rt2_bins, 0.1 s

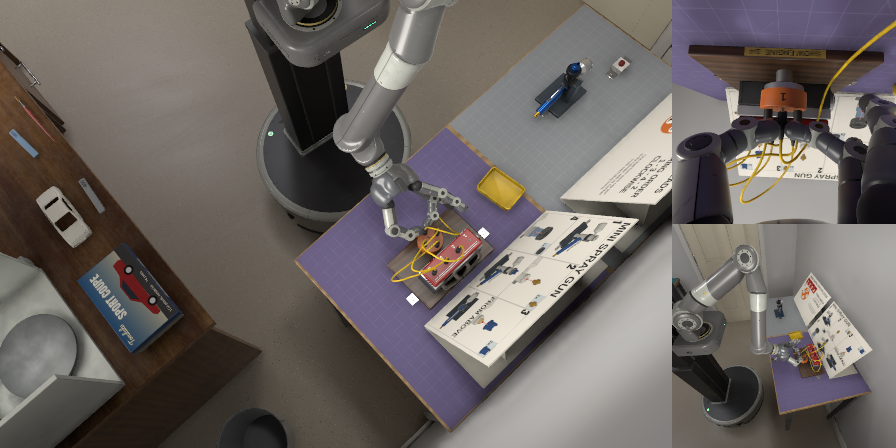R 618 -77 88, 84 8 -53, -9 100 0, 4, tips 0 -17 159, 30 94 176, 0 11 161, -30 95 176. Base. Camera 903 -377 1388, -30 10 -95, 56 82 -9

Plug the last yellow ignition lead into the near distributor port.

0 129 128 129 128 128 128 236 128 127 128 128 128 128 128 129 128 128 128 128 128 128 128
